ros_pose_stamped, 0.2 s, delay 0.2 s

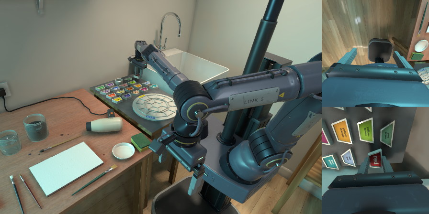R -65 -832 49, -1 -6 -100, 22 -97 6, 38. L 427 126 279, 0 0 -100, 0 -100 0, 110. Base. Camera 715 363 720, -55 -63 -55, -79 60 10
right_pose: {position: {x: -0.0650, y: -0.8324, z: 0.0489}, orientation: {x: 0.993, y: 0.109, z: -0.011, w: 0.031}}
right_gripper: {position: 0.0376}
left_pose: {position: {x: 0.4270, y: 0.1260, z: 0.2787}, orientation: {x: -1.000, y: 0.000, z: 0.001, w: 0.000}}
left_gripper: {position: 0.1100}
base: {forward: 0.0000, left: 0.0000, turn_left: 0.000}

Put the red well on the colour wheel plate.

right_pose: {position: {x: -0.0651, y: -0.7600, z: 0.0728}, orientation: {x: 0.995, y: -0.090, z: -0.017, w: 0.030}}
right_gripper: {position: 0.0318}
left_pose: {position: {x: 0.4270, y: 0.1261, z: 0.2787}, orientation: {x: -1.000, y: 0.000, z: 0.000, w: 0.000}}
